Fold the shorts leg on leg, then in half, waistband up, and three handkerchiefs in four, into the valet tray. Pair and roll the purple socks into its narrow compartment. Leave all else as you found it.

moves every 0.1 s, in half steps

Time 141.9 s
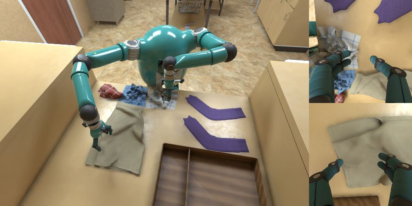C550 R424695349499600495529505595084t500448646i512550647m488550647e405623421 L517685419500600500497500400045t500532645i512469646m488469646e591621432

R419498515e470496532
R451498509e484496519
hold
hold
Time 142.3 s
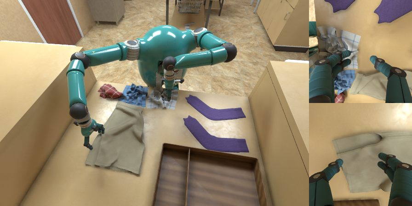C550 R415695351499600495529505595084t500448646i512550647m488550647e401622426 L517685419500600500497500400045t500532645i512469646m488469646e591622432

hold
R500500500500510500500m500499500
R500502500498522499500t500505500i500496500m500496500
R503502499499530497500t500503500i500497500m500497500
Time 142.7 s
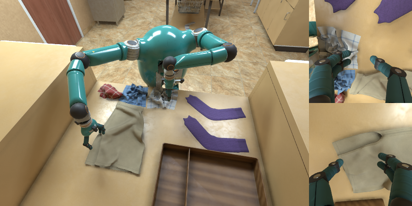C550 R415695351499600494539506592081t500450646i512549647m488548647e401622426 L517685419500600500497500400045t500532645i512469646m488469646e591622432

R504502497499530497500t500505500i500496500m500496500
R502502496499532497500t500512499i500491500m500490500
R502502496499534497500t500502500i500496500m500496500
R502502496499534497500t500500499
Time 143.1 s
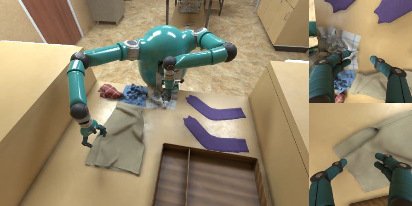C550 R416695350500600494558505581066t500458646i512542647m488542647e401622426 L517685419500600500497500400045t500532645i512469646m488469646e591622432

R502504496498534499500t500502500i500497500m500497500
R501506494498536499500t500508500i500494500m500494500
R501506494499536497500t500501500i500499500m500499500
R499508493499538497500t500505500i500495500m500495500
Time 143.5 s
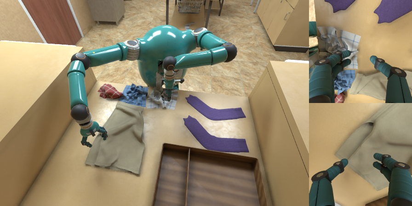C550 R416696349499600493579505560061t500460646i512539647m488539647e401623425 L517685419500600500497500400045t500532645i512469646m488469646e591622432

R500508491499538497500t500501500i500499500m500499500
R499510488499536497500t500505500i500496500m500496500e509500491
R499510488497536496500t500503500i500497500e508496493
R499512488497538496500t500506499i500495499m500495499
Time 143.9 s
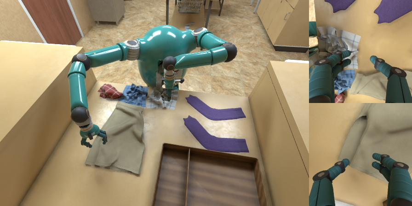C550 R416698347500600491593504536054t500465646i512536647m488535647e403623423 L517685419500600500497500400045t500532645i512469646m488469646e591621432

R498514490498538499500t500503500i500497500m500497500
R499516488498536499500t500504500i500497500m500497500
R497516487499534497500t500509498i500493499m500493499
R498516486499534497500t500502500i500499500m500499500
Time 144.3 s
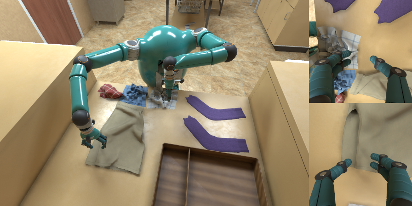C550 R415702344499600491599502510041t500472644i512530646m488530646e405625421 L517685419500600500497500400045t500532645i512469646m488469646e591621432

R498516486499534497500t500506499i500494499m500495499
R498518486499532497500t500498501i500499501m500499501
R497520485498530499500t500503500i500498500m500498500
R496534482498520499500t500498501i500500501m500500501
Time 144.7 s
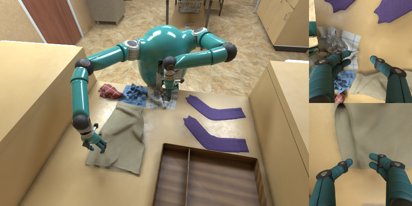C550 R415706341498599490599501487038t500473645i512528646m488528646e407627418 L517685419500600500497500400045t500532645i512469646m488469646e591621432

R495546479498510499500
R497534485
hold
R500500500500500500500
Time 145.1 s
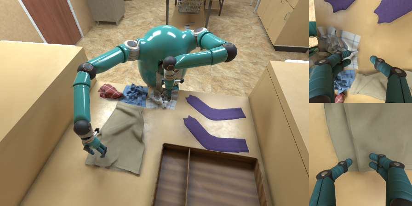C550 R414712338498599490599500484040t500472646i512528647m488528647e409631415 L517685419500600500497500400045t500532645i512469646m488469646e591621432

hold
hold
R503504499
R504510497
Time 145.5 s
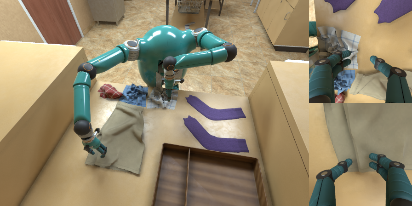C550 R415712338498599490599500484040t500471646i512528647m488528647e410631415 L517685419500600500497500400045t500532645i512469646m488469646e591621432

R505512498
R504512500e504502496
R504514500e506498496
R504512500
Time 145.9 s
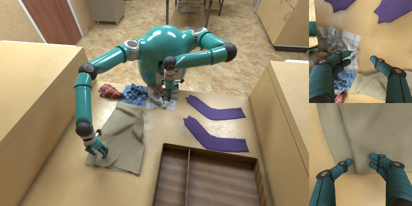C550 R415715338498599490599501484040t500471646i512528647m488528647e411632414 L517685419500600500497500400045t500532645i512469646m488469646e591621432

hold
hold
hold
R500502500
Ri500501500
hold
hold
R500502500i500501500
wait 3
Rt500504499i500497499m500496499
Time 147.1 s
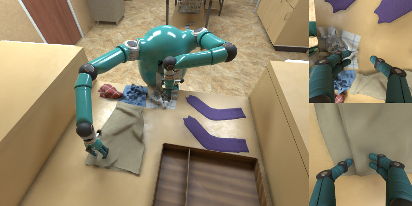C550 R416716338498599490599500484039t500472645i512527646m488528647e411632414 L517685419500600500497500400045t500532645i512469646m488469646e591622432

Rt500502500i500498500m500497500
Rt500505499i500497500m500496499
Rt500502500m500498500
Rt500503500m500497500
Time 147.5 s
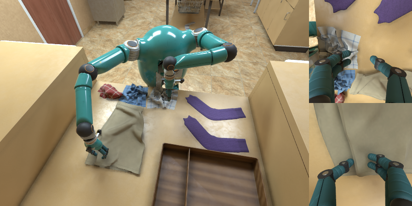C550 R416716338498599490599500484032t500476645i512525646m488524646e411632414 L517685419500600500497500400045t500532645i512469646m488469646e591622432

Rt500510497i500492498m500492498
Rt500501500i500499500m500499500
Rt500508498i500493499m500494499
Rt500514495i500488497m500489497
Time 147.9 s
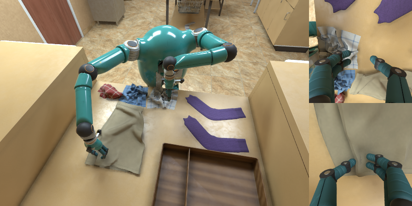C550 R416716338498599490599500484020t500482644i512521645m488519645e411632414 L517685419500600500497500400045t500532645i512469646m488469646e591622432

Rt500520492i500483495m500484495
Rt500516493i500485495m500486495
Rt500510496i500490497m500490497
Rt500508498i500492498m500492498
Ri500492498m500492498
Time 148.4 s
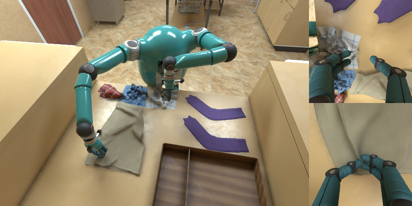C550 R416716338498599490599500484000t500496640i512509643m488508643e411632414 L517685419500600500497500400045t500532645i512469646m488469646e591621432

Rt500509496i500491497m500491497
Rt500510495i500489496m500489496
Rt500511495
hold
Ri500489495m500489495
Rt500512494i500488495m500488495
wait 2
Rm500487495
Ri500487495
Rt500513493
Rm500487494
Rt500514493i500487494
R496494500
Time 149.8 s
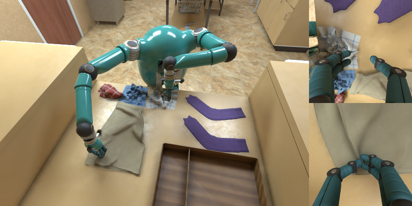C550 R416716338498599490599500484000t500496641i512508645m488507645e411632414 L517685419500600500497500400045t500532645i512469646m488469646e591621432

R493486501
R490482502t500514492i500486494m500486494
R487480503
R487480503
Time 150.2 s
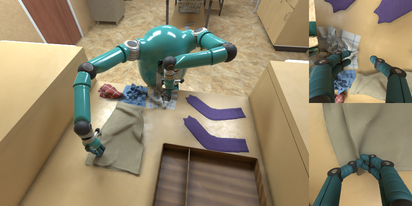C550 R414712339498599490599500484000t500497642i512507645m488507645e410631415 L517685419500600500497500400045t500532645i512469646m488469646e591622432

R490482502t500515492m500486493
R496490500
hold
Ri500486493
hold
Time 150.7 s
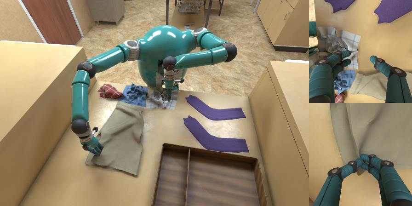C550 R413710339498599490599500484000t500497642i512508645m488507645e409630416 L517685419500600500497500400045t500532645i512469646m488469646e591621432

hold
R490500502
R482502504
R477504506
R478506504
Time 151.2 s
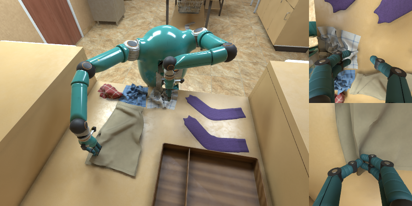C550 R410710339498599490599501484000t500497642i512508645m488507645e408630417 L517685419500600500497500400045t500532645i512469646m488469646e591621432

R480508503
R483510503
R487514503
R490516502
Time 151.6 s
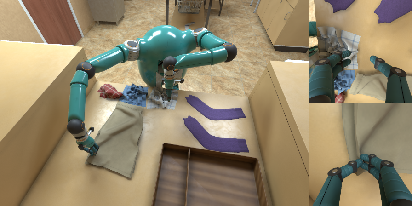C550 R406712340498599490599500484000t500497642i512508645m488507645e407632417 L517685419500600500497500400045t500532645i512469646m488469646e591621432

R495512502
hold
hold
hold
R490500502t500512493i500488494m500488494
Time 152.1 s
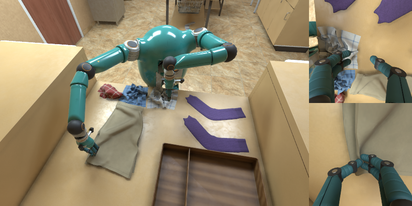C550 R405714340498599490599500484000t500497642i512508645m488507645e407632417 L517685419500600500497500400045t500532645i512469646m488469646e591621432

R482498504t500503498i500495498m500495498
R477498506t500485503i500510501m500511501
R474496507t500489503i500506501m500507501
R472494511t500480503i500515501m500516501
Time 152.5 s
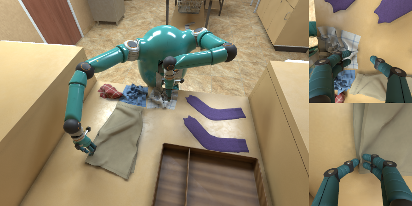C550 R400713342498599490599501484010t500486645i512514646m488514646e405632419 L517685419500600500497500400045t500532645i512469646m488469646e591621432

R474492511t500493502i500506501m500506501
R483492512t500489500i500511500m500511500
R495488511t500489500i500511500m500511500
R502484510
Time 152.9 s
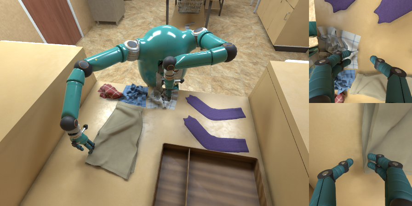C550 R397711344498599490599501484037t500472646i512527647m488526646e403631421 L517685419500600500497500400045t500532645i512469646m488469646e591622432

R504480509
R504478511t500498500
R505474512e493478514
R504472513
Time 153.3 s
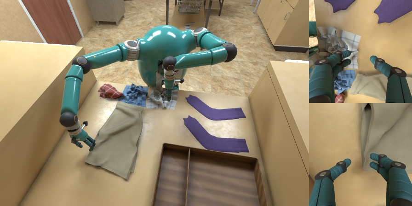C550 R398706347498599490599501484045t500468646i512530647m488530646e401628424 L517685419500600500497500400045t500532645i512469646m488469646e591622432

R505472512
R507472513
R507474513
R505484507
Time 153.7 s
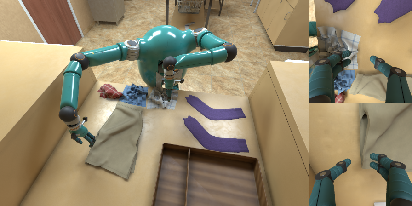C550 R399700349498599490599501484045t500468646i512530647m488530646e399624427 L517685419500600500497500400045t500532645i512469646m488469646e591621432

R501494503
hold
hold
R519490525502490501500
R536480552504482500500
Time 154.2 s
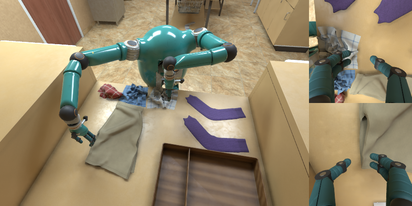C550 R401699351498600491599501487045t500468646i512530647m488530646e398623429 L517685418500600500497500400045t500532645i512469646m488469646e591622432

R546472568504476500500
R548470574506474501500
R551470577507472499500
R553470576507472499500
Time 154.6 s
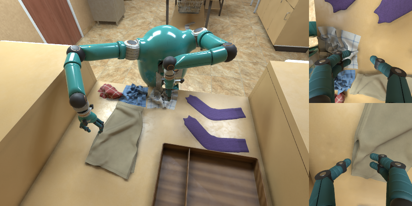C550 R411693367499600494600501506045t500468646i512530647m488530646e391620440 L517685419500600500497500400045t500532645i512469646m488469646e591622432

R553470576507472499500
R551470575507474499500
R545474570507476499500
R539476560507478499500
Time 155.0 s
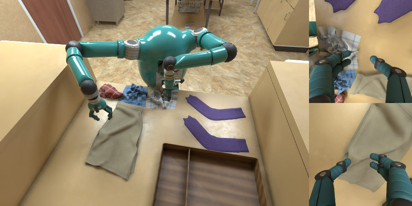C550 R422686382500600497597501525045t500468646i512530647m488530646e387619449 L517685419500600500497500400045t500532645i512469646m488469646e591622432

R524486537
R510496512503496499500
hold
hold
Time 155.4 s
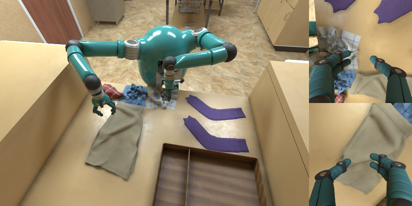C550 R425685387500600500595500531045t500468646i512530647m488530646e387619451 L517685419500600500497500400045t500532645i512469646m488469646e591622432

R500500500
R503500499 B500500499
R504500496500498500500 B500500497
R507500495 B500500496
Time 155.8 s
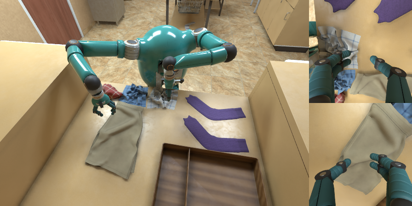C550 R425685387500600500595500531045t500468646i512530647m488530646e387619451 L516685419500600500496500400045t500532645i512469646m488469646e590621431

R510500494500498500500 B500500494
R513500491500496500500 B500500493
R515500488500496500500 B500500491
R518500487500496500500 B500500489
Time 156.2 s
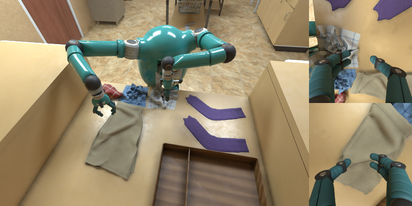C550 R426685387500600500595500531045t500468646i512530647m488530646e387619450 L514685419500600500494500400045t500532645i512469646m488469646e589621430

R521500486500496500500 B500500488
R522500482500494500500 B500500487
R525500481500494500500 B500500485
R528500480500494500500e517492471 B500500483
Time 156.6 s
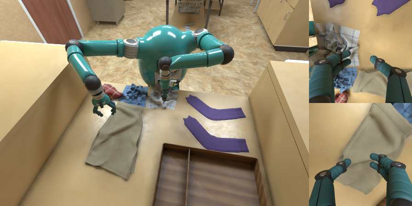C550 R426685387500600500595500531045t500468646i512530647m488530646e387618450 L511685419500600500490500400045t500532645i512469646m488469646e586621427

R531500480500492500500e519492467 B500500482
R532498476500492500500e519492467 B500500481
R532502476500492500500 B500500480
R535500475500492500500 B500500479
